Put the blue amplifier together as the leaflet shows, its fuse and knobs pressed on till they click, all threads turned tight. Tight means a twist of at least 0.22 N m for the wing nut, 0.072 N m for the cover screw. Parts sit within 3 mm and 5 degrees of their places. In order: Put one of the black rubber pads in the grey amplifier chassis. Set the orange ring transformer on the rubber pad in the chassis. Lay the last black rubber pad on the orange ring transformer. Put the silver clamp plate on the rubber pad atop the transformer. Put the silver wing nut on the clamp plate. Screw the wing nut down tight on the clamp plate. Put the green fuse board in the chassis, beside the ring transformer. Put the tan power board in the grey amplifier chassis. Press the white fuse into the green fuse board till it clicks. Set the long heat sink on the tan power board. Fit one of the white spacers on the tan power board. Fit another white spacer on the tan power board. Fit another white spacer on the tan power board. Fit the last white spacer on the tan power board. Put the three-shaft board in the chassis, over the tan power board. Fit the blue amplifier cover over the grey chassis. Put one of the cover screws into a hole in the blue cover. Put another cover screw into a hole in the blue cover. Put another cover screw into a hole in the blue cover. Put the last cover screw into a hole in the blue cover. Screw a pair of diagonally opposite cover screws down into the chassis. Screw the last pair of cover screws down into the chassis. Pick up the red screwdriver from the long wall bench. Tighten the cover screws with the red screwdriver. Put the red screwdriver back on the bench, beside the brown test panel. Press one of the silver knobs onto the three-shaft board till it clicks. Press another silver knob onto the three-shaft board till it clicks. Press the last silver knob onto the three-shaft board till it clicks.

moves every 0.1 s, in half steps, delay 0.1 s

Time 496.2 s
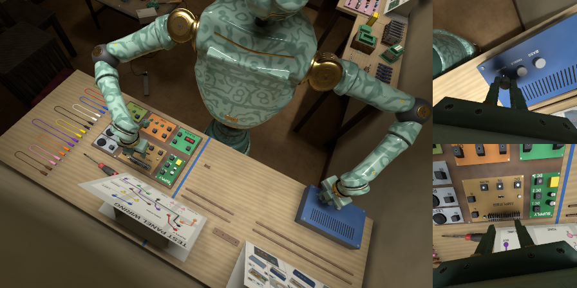C563 R439727345499600500595501469041e414661411 L636732305500600500539500408021e672636352

L500510500
L500508500
L500506500
L500506502
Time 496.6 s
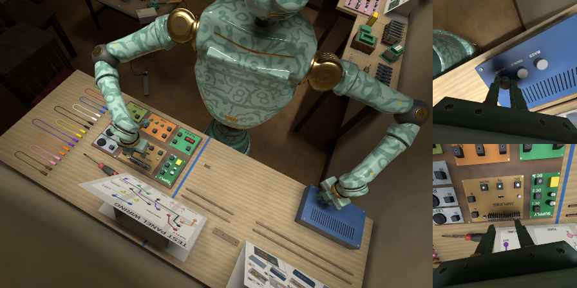C563 R439727345499600500595501469041e414661411 L636734305500600500539500408021e672638352

L500506502
L500504500
L500504500
hold
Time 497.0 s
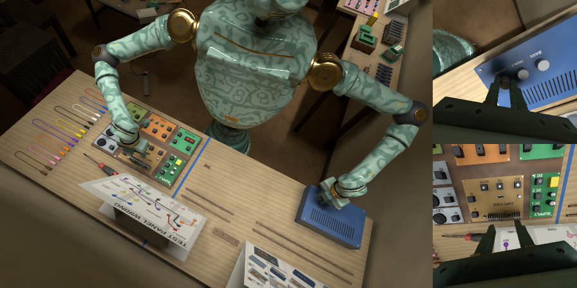C563 R439727345499600500595501469041e414661411 L636735305500600500539500408021e671638352

hold
hold
L500504500
L500508500
L500508502
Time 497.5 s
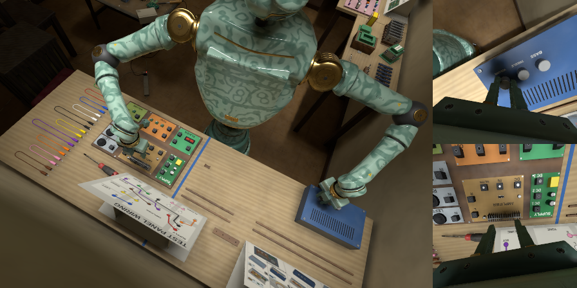C563 R439727345499600500595501469041e414661411 L636736305500600501539500408021e671639351

L500508500
L502508500
L502510500
L502514500
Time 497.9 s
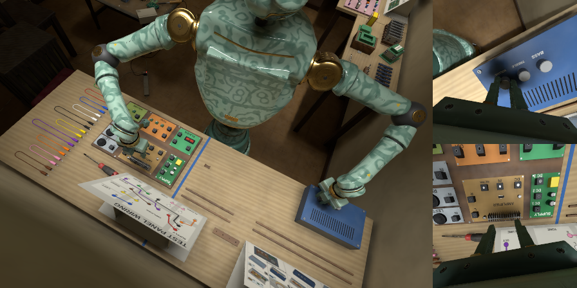C563 R439727345499600500595500469041e414661411 L635737305500600500539500408021e671640351

L502516500
hold
hold
L502506502
L502498502
